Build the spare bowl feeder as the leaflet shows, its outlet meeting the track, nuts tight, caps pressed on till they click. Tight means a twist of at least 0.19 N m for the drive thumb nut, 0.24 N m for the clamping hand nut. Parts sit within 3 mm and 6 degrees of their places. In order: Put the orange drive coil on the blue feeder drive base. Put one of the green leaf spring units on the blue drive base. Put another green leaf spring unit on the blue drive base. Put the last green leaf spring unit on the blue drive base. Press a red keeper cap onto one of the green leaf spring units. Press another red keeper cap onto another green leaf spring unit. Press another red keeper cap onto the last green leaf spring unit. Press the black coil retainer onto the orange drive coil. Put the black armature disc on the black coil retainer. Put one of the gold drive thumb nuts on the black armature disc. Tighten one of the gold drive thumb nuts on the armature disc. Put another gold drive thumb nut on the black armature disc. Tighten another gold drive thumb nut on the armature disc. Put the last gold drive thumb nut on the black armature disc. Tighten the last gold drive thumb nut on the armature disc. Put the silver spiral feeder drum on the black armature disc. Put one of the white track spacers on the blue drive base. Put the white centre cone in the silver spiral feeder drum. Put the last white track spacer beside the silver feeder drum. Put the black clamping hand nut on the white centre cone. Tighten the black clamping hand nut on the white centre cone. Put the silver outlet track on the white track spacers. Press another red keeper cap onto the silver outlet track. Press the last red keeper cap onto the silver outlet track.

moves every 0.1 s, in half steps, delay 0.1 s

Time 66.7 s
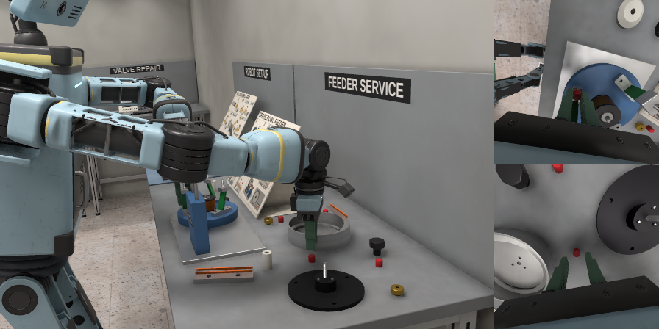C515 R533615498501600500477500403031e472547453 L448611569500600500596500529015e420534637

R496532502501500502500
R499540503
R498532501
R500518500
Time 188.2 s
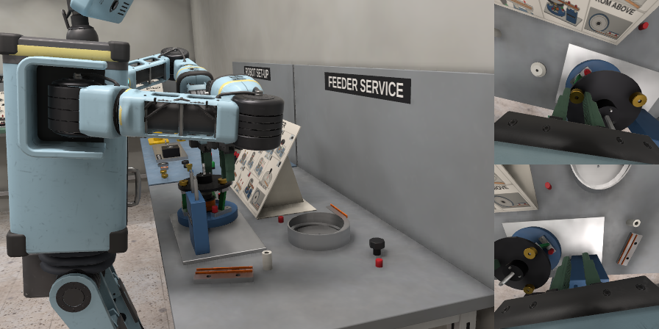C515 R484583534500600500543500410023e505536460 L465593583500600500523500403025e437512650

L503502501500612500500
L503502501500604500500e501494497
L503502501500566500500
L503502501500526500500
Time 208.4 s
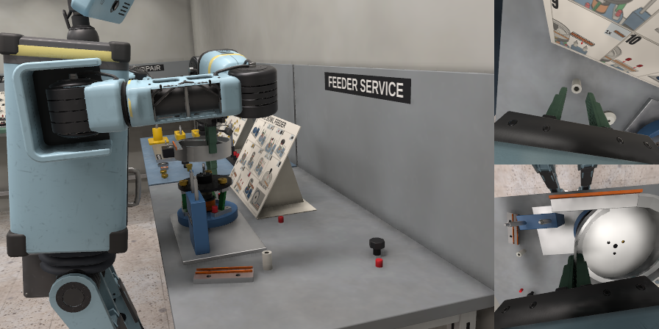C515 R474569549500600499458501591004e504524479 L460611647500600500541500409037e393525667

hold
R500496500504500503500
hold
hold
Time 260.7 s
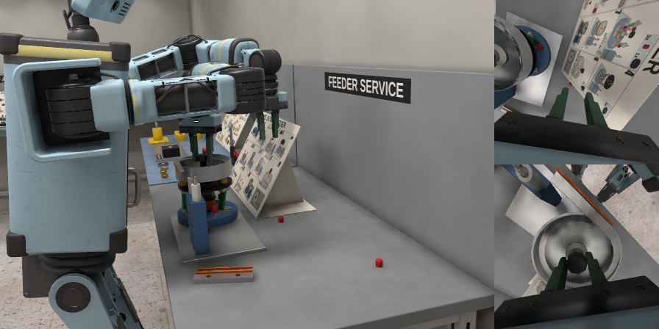C515 R465578566499600499410500544034e498525497 L512569583500600500591500541031e453504631

R503500501499612498500
R503500501496612497500
R502500499496612497500
R502500499496612497500
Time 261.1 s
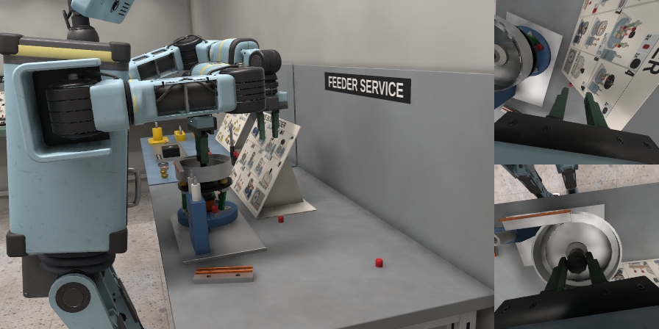C515 R465578566500600500472500596035e498525497 L512569583500600500591500541031e453504631

R502500499497614499500
R502500499496614500500
R502500499496612500500
R502502499496612500500
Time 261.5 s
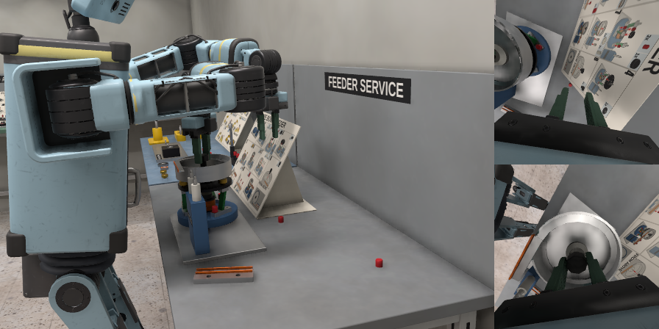C515 R465578567500600501553499585034e498524497 L512569583500600500591500541031e453504631

R502502499496612500500e499488503
R501502497496612502500
R501502497496612502500
R501502497496612502500
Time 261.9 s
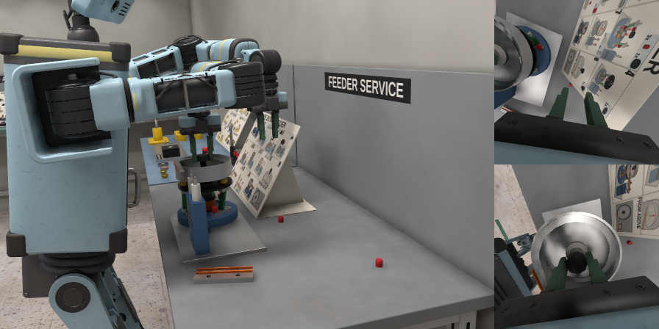C515 R465578567501600500598499518034e498522497 L512569583500600500591500541031e453504631

R501502497496614502500
R501502497498612501500
R501502497498612501500
R499502498498612501500
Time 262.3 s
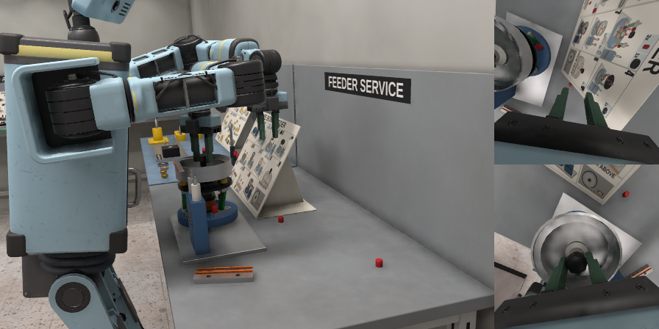C515 R465578567500600499580499439034e498521497 L512569583500600500591500541031e453504631

R499502498498612501500
R499502498497612499500
R499502498497612499500
R499502498496614500500
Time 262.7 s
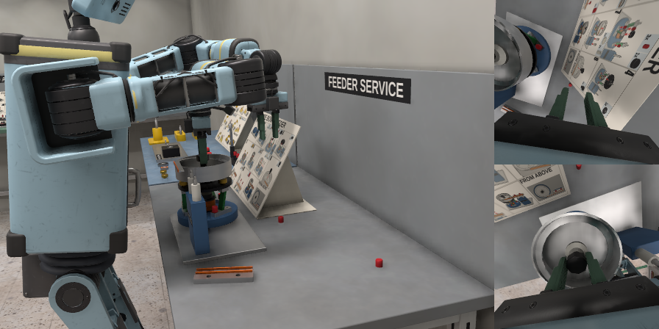C515 R465578566500600500509500400034e498520497 L512569583500600500591500541031e453504631

R499502498496604500500
R500500500496566500500
hold
R500500500498504501500
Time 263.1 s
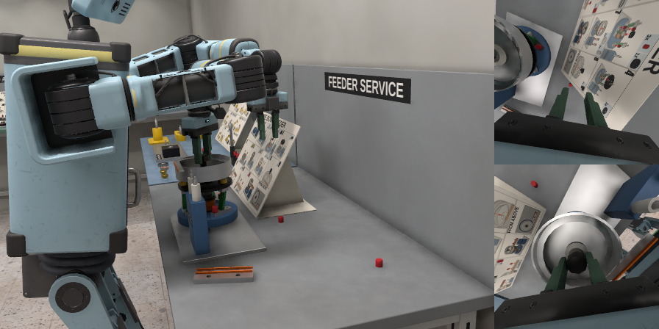C515 R465579566500600500450500413034e498519497 L512569583500600500591500541031e453504631

hold
hold
R500500500499454503510
R500500500499408503500
R500500500501388502500
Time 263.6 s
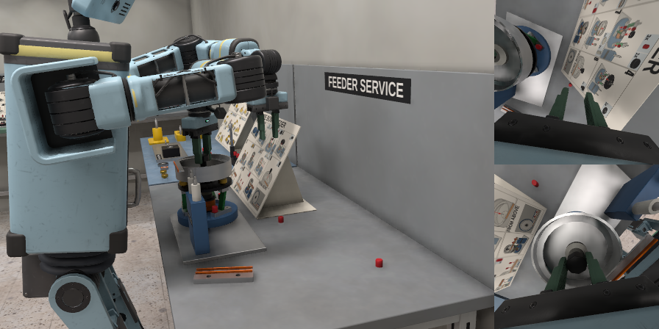C515 R465579566500600500461500408035e498519497 L512569583500600500591500541031e453504631

R500500500500388500500
R499500498500388500500
R498500501501388502500
R500502500503386501500
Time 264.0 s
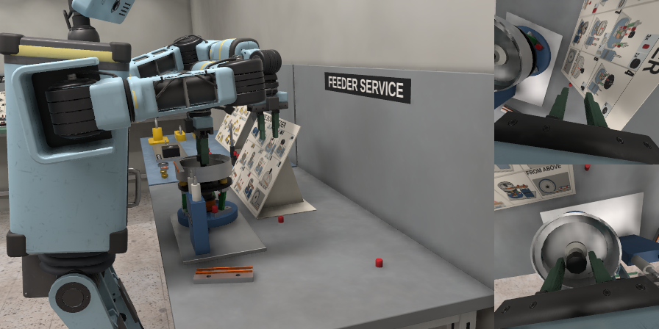C515 R465578566500600499542499409044e498521497 L512569583500600500591500541031e453504631

R500502500503388501500
R500500500503388501500
R500498500501388502500
R502500499500388500500
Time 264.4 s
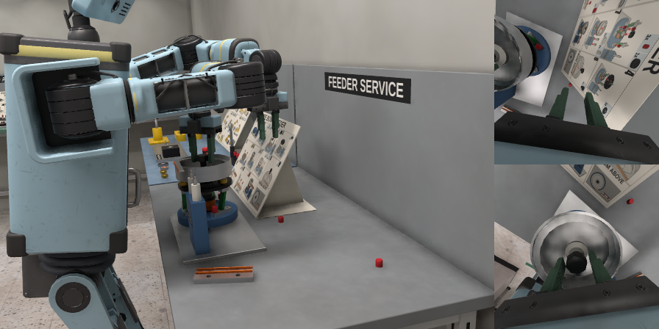C515 R465579566500600499595500470044e498522497 L512569583500600500591500541031e453504631

R500500500502388499500
R500500500503388501500
R500500500501388502500
R500500500501386502500
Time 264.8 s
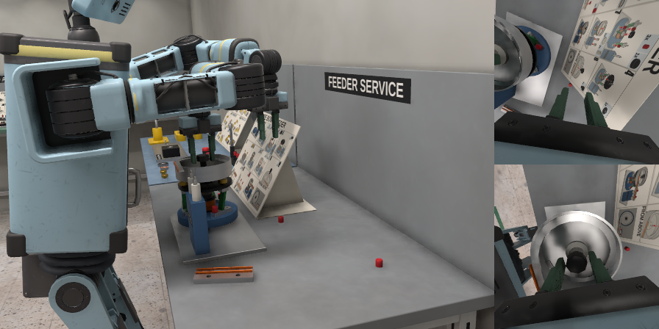C515 R465579566501600499586500550044e498523497 L512569583500600500591500541031e453504631

R500500500503386501500
R500500500503388501500
R500500500501388502500
R500500500500388500500
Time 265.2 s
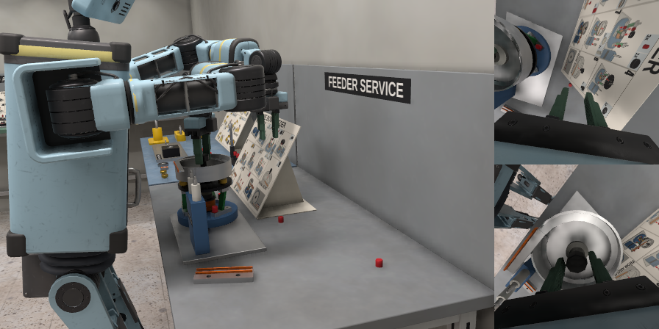C515 R465579566500600500520500598044e498524497 L512569583500600500591500541031e453504631

R500502500502388499500
R500500500503388501500
R500500500501388502500
R500500500500388500500
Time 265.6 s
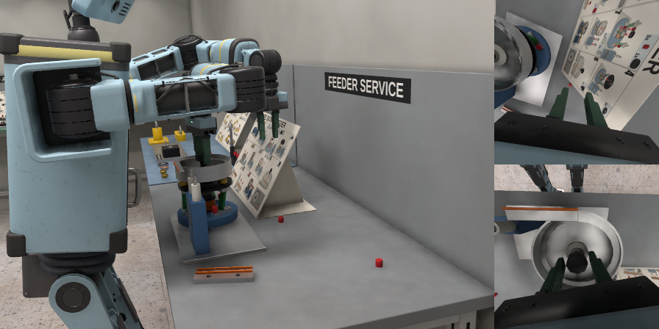C515 R465579566500600500441500581044e498524497 L512569583500600500591500541031e453504631

R500500500500388500500
R500500500503388501500
R500500500503404501460
R500500500500480500460
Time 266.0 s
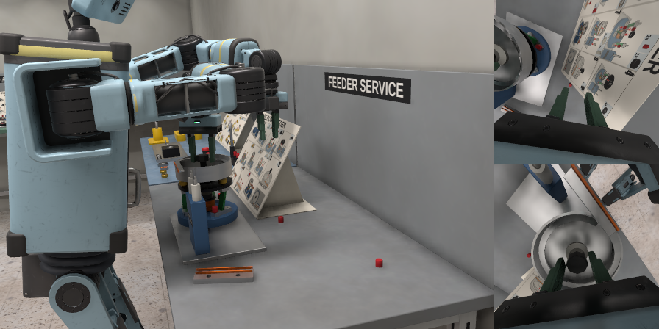C515 R465579566500600500401500511044e498525497 L512569583500600500591500541031e453504631

R500500500497562499461
R501500502497604499500
R501500502499612498500
R501500502499614498500
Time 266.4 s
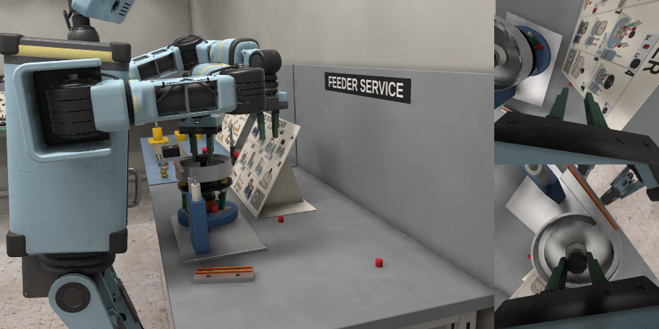C515 R465579566499600499406500534034e498525497 L512569583500600500591500541031e453504631

R503500501497612499500
R503500501496612497500
R503500501496612497500
R502500499496614497500
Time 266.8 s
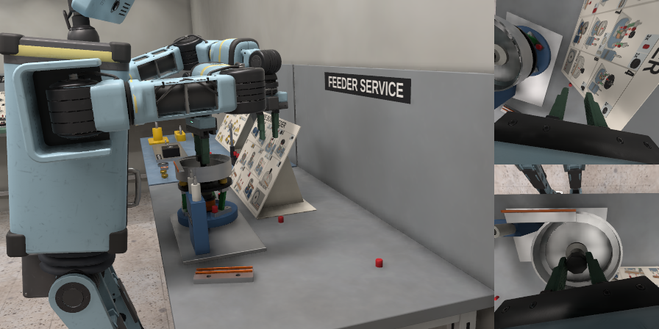C515 R465579566499600500462500593034e498525497 L512569583500600500591500541031e453504631

R502500499496612497500
R502500499495612498500
R502500499496612500500
R502500499497614499500
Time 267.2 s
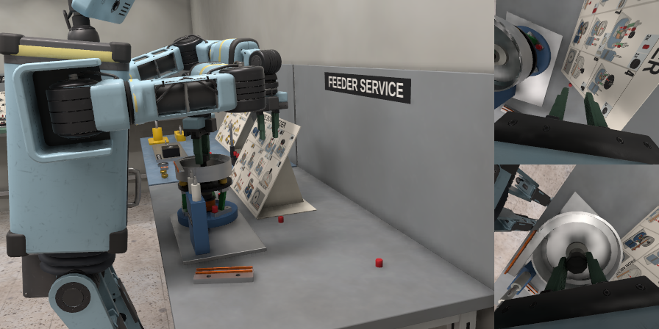C515 R465579567500600500543500590034e498524497 L512569583500600500591500541031e453504631

R502500499497614499500
R501500497496612500500
R501500497496612502500
R501500497498612501500e499490498
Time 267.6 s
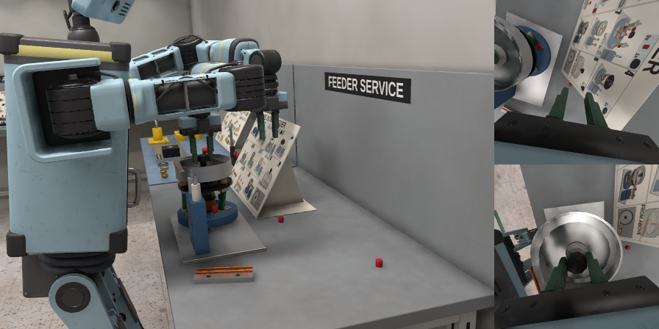C515 R465579567501600500596499528034e498523497 L512569583500600500591500541031e453504631

R501500497498614501500
R501500497498614501500
R501500497498612501500
R499500498498612501500
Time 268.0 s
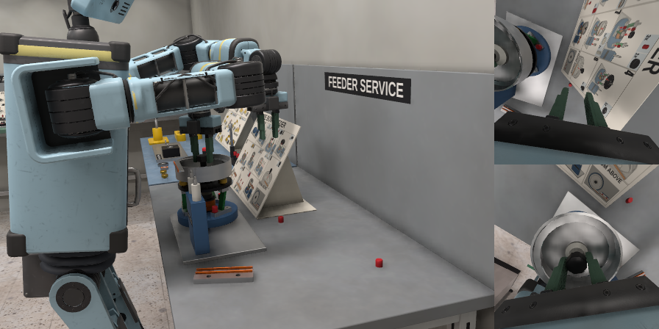C515 R465579567500600500585500448034e498522497 L512569583500600500591500541031e453504631

R499500498497612499500
R499500498496614500500
R499500498496612500500
R499500498496612500500
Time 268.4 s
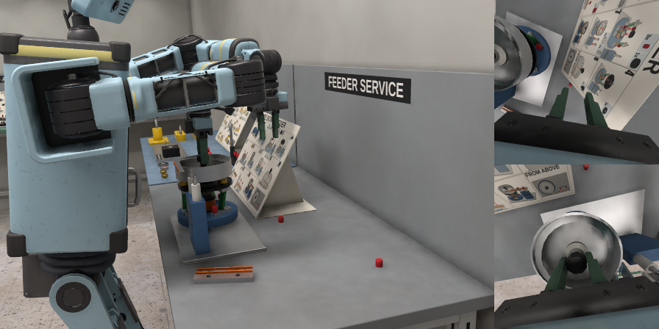C515 R465579567500600500519500402034e498521497 L512569583500600500591500541031e453504631

R499500498497598499510
R500500500497520499500
R500500500498436501500
R498500501499396503500
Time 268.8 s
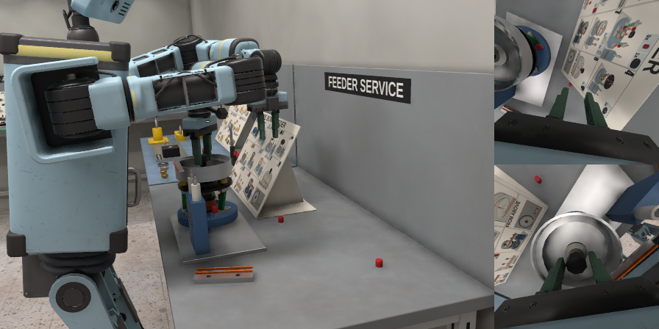C515 R465579566500600500464500407044e498520497 L512569583500600500591500541031e453504631

R500500500501388502500
R500500500503386501500
R500500500502388499500
R500500500502388499500
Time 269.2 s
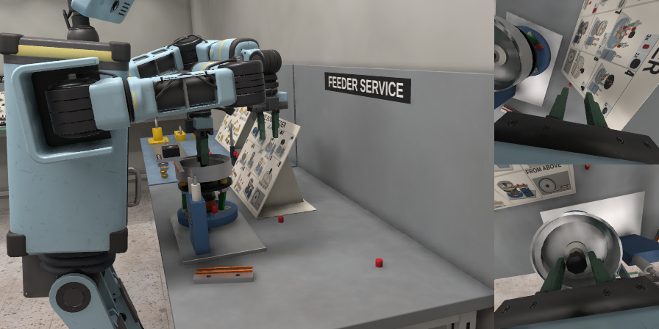C515 R465579566499600499542500409044e498522497 L512569583500600500591500541031e453504631

R500500500501388502500
R502500499501388502500
R502500499503388501500
R500500500503388501500
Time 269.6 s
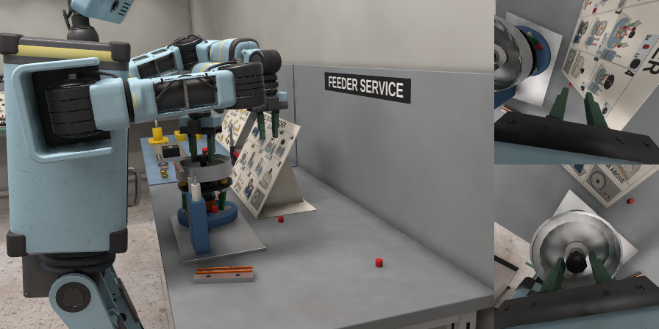C515 R465579566500600499595500470044e498522497 L512569583500600500591500541031e453504631

R500500500503388501500
R498500501503388501500
R500500500502388499500
R500500500500386500500
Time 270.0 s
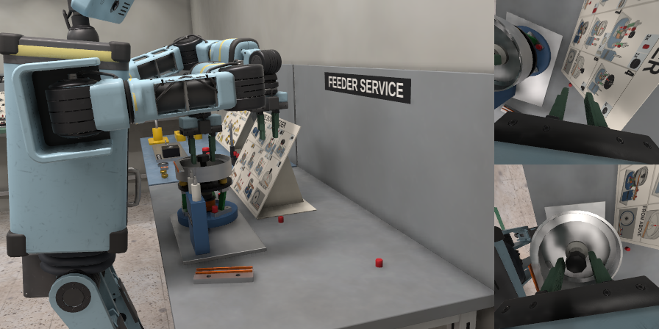C515 R465579566500600499587500550044e498523497 L512569583500600500591500541031e453504631

R500500500501388502500
R500500500501388502500
R500500500503388501500
R500500500503388501500
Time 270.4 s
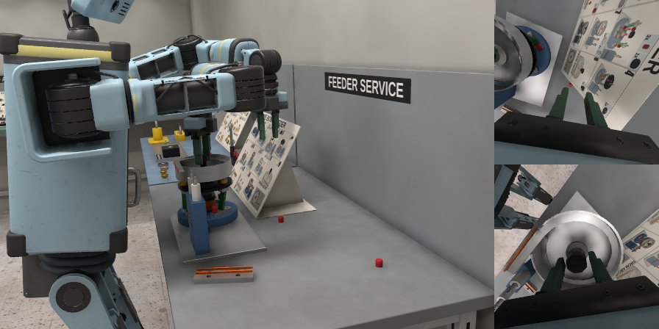C515 R465579566500600499521501598044e498524497 L512569583500600500591500541031e453504631

R500500500502388499500
R500500500500386500500
R500500500500386500500
R500500500501388502500
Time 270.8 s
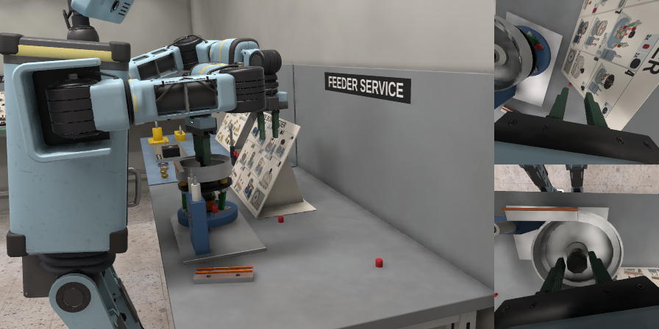C515 R465579566500600500441500581044e498524497 L512569583500600500591500541031e453504631

R500500500503396501500
R500500500502434499500
R500500500500474500500
hold
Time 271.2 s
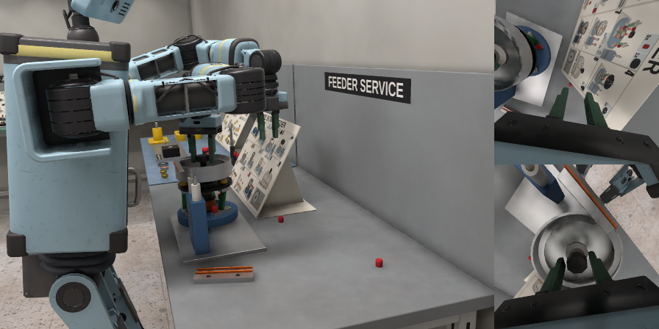C515 R465579566500600500403500525044e498525497 L512569583500600500591500541031e453504631

hold
R500500500500544500460
R500500500499588498460
R500500500497604499460
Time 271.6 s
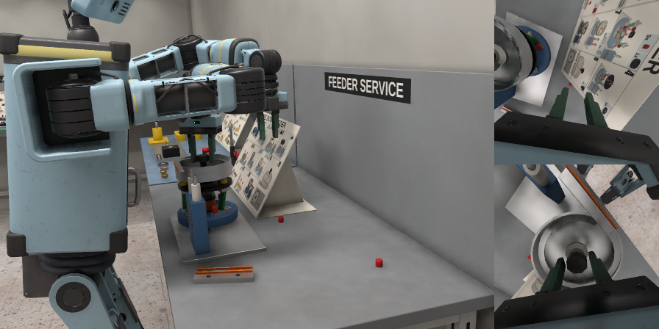C515 R465579566500600500406500534041e498525497 L512569583500600500591500541031e453504631

R502502499497606499500
R502502499497606499500
R502502499497606499500
R502502499497606499500
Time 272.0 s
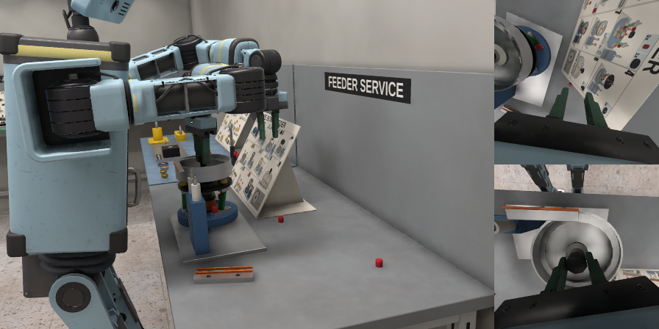C515 R465579566500600500457500590034e498525497 L512569583500600500591500541031e453504631

R502502499496606497500
R502502499495604498500
R502502499496606500500
R502502499496606500500
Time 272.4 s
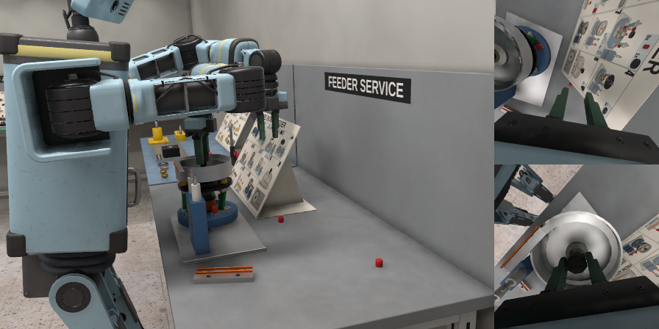C515 R465579567501600501533499594034e498524497 L512569583500600500591500541031e453504631

R502502499496606500500
R502502499496606502500
R502502499496606502500
R502502499498606501500
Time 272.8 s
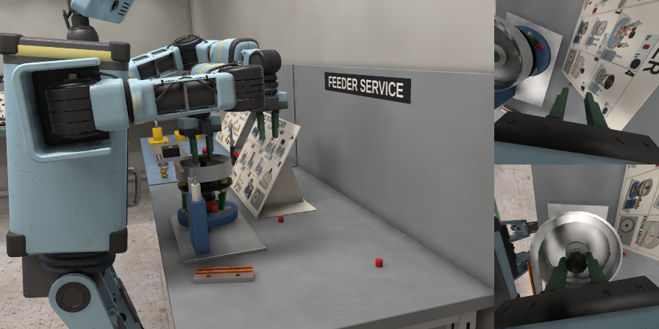C515 R465579567501600500590499543034e498524497 L512569583500600500591500541031e453504631

R501502497498604501500e500490500
R501502497498604501500
R501502497498604501500
R501500497498594501500
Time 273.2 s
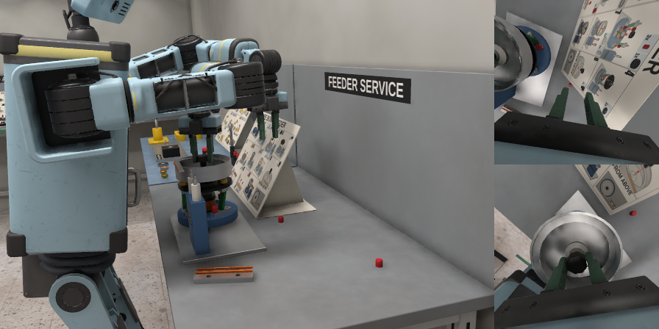C515 R465579567500600500595499468034e498522497 L512569583500600500591500541031e453504631

R499500498498582501500
R499500498498576501500
R499500498497572499500
R499500498497554499500
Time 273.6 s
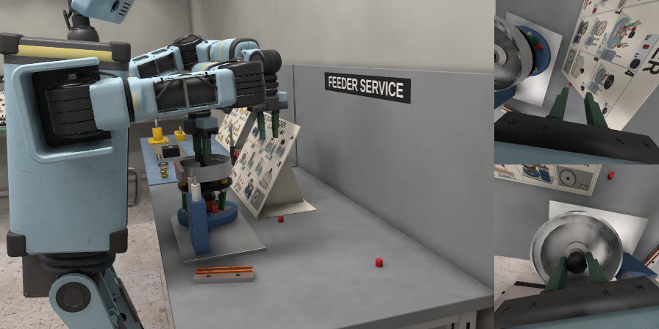C515 R465579567500600500557500418034e498522497 L512569583500600500591500541031e453504631

R499500498498536501500
R499500498498526501500
R499500498497522499500
R500500500497516499500
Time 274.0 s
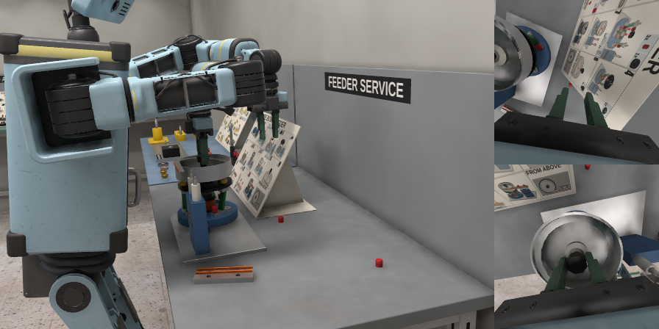C515 R465579566500600500529500404034e498521497 L512569583500600500591500541031e453504631

hold
hold
R500500500498502501512
hold
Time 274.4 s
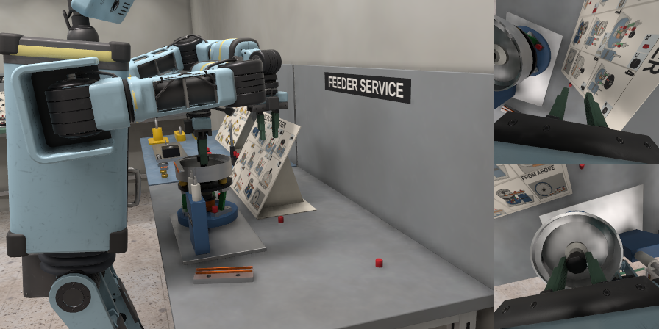C515 R465579566500600500523500403034e498521497 L512569583500600500591500541031e453504631

R502500499
hold
hold
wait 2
R500496500
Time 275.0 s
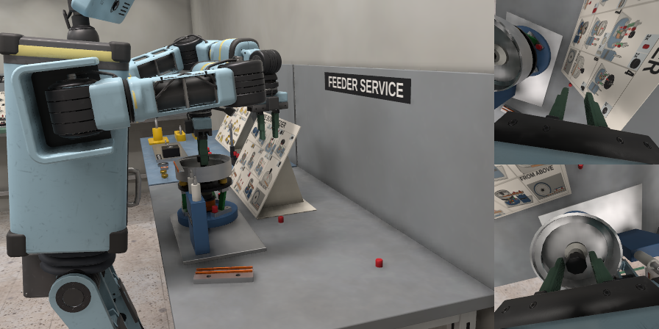C515 R465579566499600499522499403046e498521497 L512569583500600500591500541031e453504631

R500490500
R500476500
R503464496
R511456483500502500500
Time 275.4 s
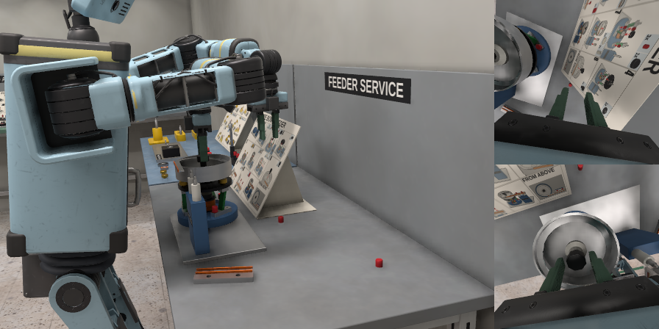C515 R465576566499600499522500403046e498520497 L512569583500600500591500541031e453504631

R521458466500504500515
R531474443500504500500
R542490421500506500500
R548504407500508500500
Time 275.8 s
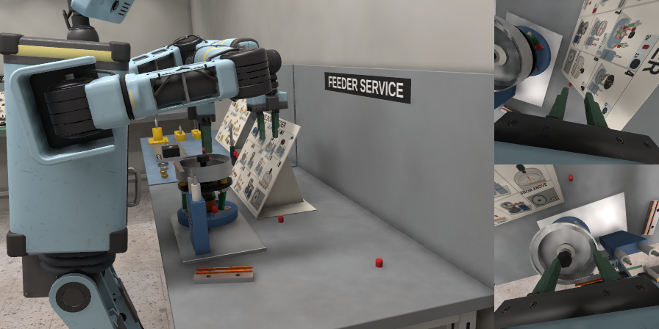C515 R470568557500600500520500402061e501516489 L512569583500600500591500541031e453504631

R547516400500510500500
R541530399498510501500
R535542404497508499500
R526554412497508499500
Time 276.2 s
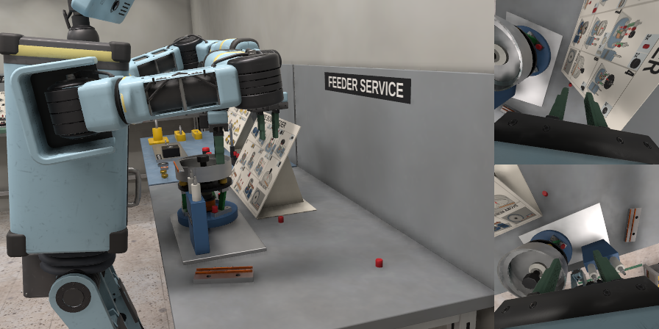C515 R480573536499600500513500401061e505518466 L512569583500600500591500541031e453504631

R519562415500508500500
R511566415500506500500
R507566415500506500500
R502566415500508500500
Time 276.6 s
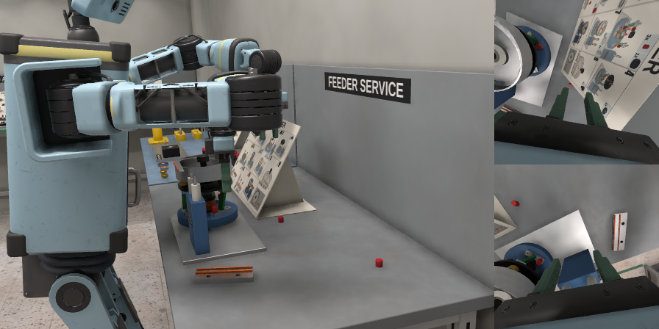C515 R484586518500600500508500400061e504526446 L512569583500600500591500541031e453504631

R498568415500508500500e469528417
R494566417497506499500e466524419
R492566416497506499500e458526420
R491564419500506500500e452524422
